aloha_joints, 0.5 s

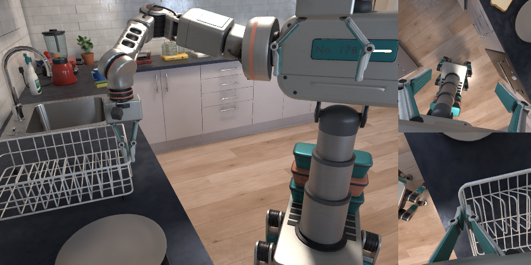R joints -22 108 10 106 -103 86 134, 445 -561 115, 2 -1 -100, 65 -76 2, 5. L joints 129 -1 -94 80 -88 114 -137, 414 -74 375, 0 0 -100, 0 -100 0, 144. Torso joints 366. Camera 1061 -44 532, -83 -38 -41, -40 91 -4
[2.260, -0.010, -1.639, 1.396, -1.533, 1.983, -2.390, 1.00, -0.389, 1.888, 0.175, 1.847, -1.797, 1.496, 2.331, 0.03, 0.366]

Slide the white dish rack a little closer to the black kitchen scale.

[2.261, -0.007, -1.638, 1.400, -1.533, 1.983, -2.389, 1.00, -0.219, 1.821, 0.084, 2.099, -1.887, 1.584, 2.459, 0.00, 0.365]
